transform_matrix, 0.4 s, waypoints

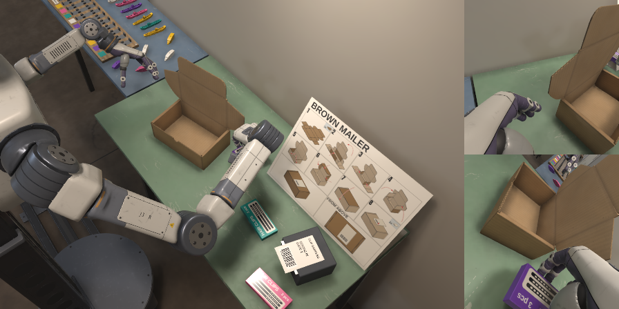R 596 -222 872, 17 -2 -98, 10 100 0, 50, tips 15 14 124, 23 79 125, 6 79 125, -10 42 56, -22 42 51. L 494 220 918, -23 -61 -76, -97 24 10, 96, tips 15 12 123, 21 -106 124, 4 -106 125, -12 -106 122, -28 -105 102. Base. Camera 59 -784 1927, 38 45 -81, 76 -65 0
right matrix: -0.980 0.096 0.173 0.596 0.094 0.995 -0.017 -0.222 -0.174 0.000 -0.985 0.872; gripper: 0.050; thumb: 0.015 0.014 0.124; index: 0.023 0.079 0.125; middle: 0.006 0.079 0.125; ring: -0.010 0.042 0.056; little: -0.022 0.042 0.051
left matrix: -0.118 -0.966 -0.232 0.494 -0.757 0.239 -0.608 0.220 0.642 0.104 -0.759 0.918; gripper: 0.096; thumb: 0.015 0.012 0.123; index: 0.021 -0.106 0.124; middle: 0.004 -0.106 0.125; ring: -0.012 -0.106 0.122; little: -0.028 -0.105 0.102
base: 0.000 0.000 0.000

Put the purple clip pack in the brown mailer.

right matrix: -0.855 0.497 0.151 0.575 0.488 0.868 -0.090 -0.221 -0.176 -0.003 -0.984 0.884; gripper: 0.035; thumb: 0.016 0.032 0.121; index: 0.023 0.070 0.124; middle: 0.006 0.070 0.123; ring: -0.011 0.042 0.056; little: -0.021 0.041 0.051
left matrix: -0.118 -0.965 -0.232 0.494 -0.758 0.239 -0.607 0.220 0.642 0.104 -0.760 0.918; index: 0.021 -0.105 0.124; ring: -0.012 -0.107 0.122
